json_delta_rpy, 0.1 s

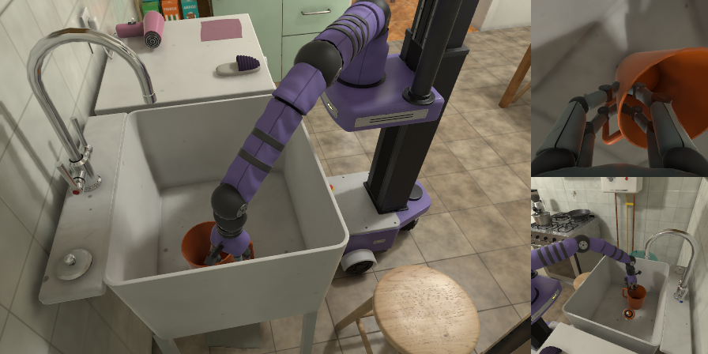R 531 443 110, 8 -6 -99, 78 -61 10, 0, tips 19 -4 146, 18 8 146, -18 7 145, -18 -5 145. Camera 510 944 923, -11 -69 -72, -98 18 -2

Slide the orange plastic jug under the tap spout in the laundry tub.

{"arm": {"position": {"x": 9.3, "y": -10.6, "z": -0.2}, "rotation": {"roll": -0.1, "pitch": -0.2, "yaw": 3.8}}}
